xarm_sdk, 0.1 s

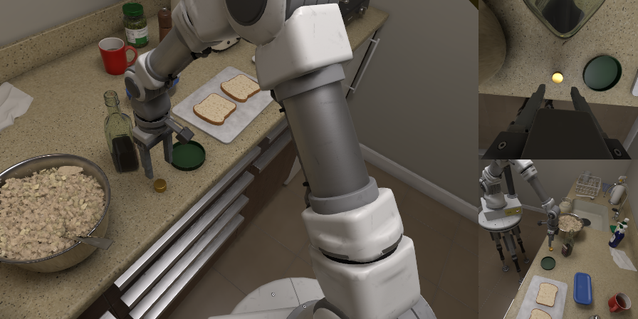R 452 251 93, 0 0 -100, 71 -70 0, 50. Camera -38 195 709, 62 -17 -77, -13 -99 11
arm.set_servo_cartesian([452.4, 251.5, 92.6, -179.9, 0.2, 45.4])
arm.set_gripper_position(531)

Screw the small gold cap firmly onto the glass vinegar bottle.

arm.set_servo_cartesian([453.1, 255.4, 60.6, -179.8, 0.0, 45.4])
